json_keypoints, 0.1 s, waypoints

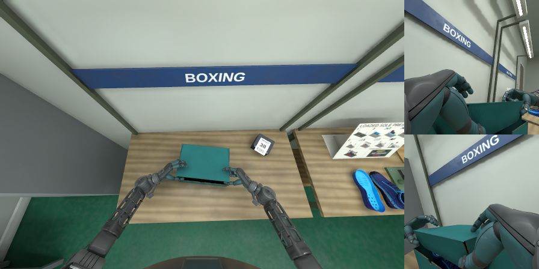R 319 -130 186, 8 86 -50, 91 14 39, 37, tips 16 11 125, 16 81 126, 6 44 69, -10 41 61. L 336 104 195, 0 -91 -42, -75 28 -60, 70, tips 15 -5 125, 21 -89 125, 4 -89 125, -13 -90 122. Base. Head 0 66. Camera 220 0 978, 41 0 -91, 0 -100 0
{"right": {"points": [309.4, -233.7, 246.2, 293.5, -134.5, 174.8, 345.2, -126.5, 196.9], "thumb": [15.6, 10.9, 125.3], "index": [15.8, 81.4, 126.2], "middle": [6.3, 44.1, 68.8], "ring": [-9.8, 40.9, 61.5]}, "left": {"points": [336.3, 213.0, 244.6, 302.9, 116.3, 167.6, 370.0, 91.6, 221.5], "thumb": [14.8, -4.7, 124.9], "index": [21.2, -89.2, 125.0], "middle": [4.0, -89.4, 125.2], "ring": [-12.8, -89.9, 121.9]}, "base": [0.0, 0.0, 0.000], "head": [0.002, 1.149]}

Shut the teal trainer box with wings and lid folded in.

{"right": {"points": [309.4, -233.4, 244.1, 301.3, -132.9, 176.3, 336.8, -127.7, 190.8], "thumb": [16.6, 25.9, 123.3], "index": [16.8, 66.4, 124.2], "middle": [6.3, 43.5, 68.4], "ring": [-9.8, 41.9, 59.5]}, "left": {"points": [336.7, 212.1, 244.6, 302.1, 116.1, 167.0, 370.9, 90.9, 220.3], "thumb": [15.4, -3.8, 123.9], "index": [21.1, -89.2, 125.0], "middle": [4.0, -89.5, 125.2], "ring": [-12.8, -89.7, 121.9]}}
